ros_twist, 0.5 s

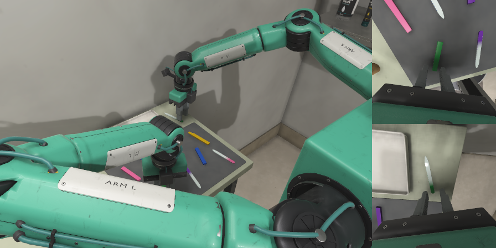R 680 -21 27, 0 0 -100, 33 -94 0, 27. L 425 227 34, -1 1 -100, -43 -90 0, 27. Camera 16 495 684, 60 -48 -64, -60 -80 5

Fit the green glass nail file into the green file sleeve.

right_twist: {linear: {x: -0.006, y: 0.005, z: -0.022}, angular: {x: 0.00, y: 0.00, z: 0.00}}
right_gripper: {position: 0.027}
left_twist: {linear: {x: -0.002, y: -0.004, z: -0.023}, angular: {x: 0.00, y: 0.00, z: 0.00}}
left_gripper: {position: 0.027}
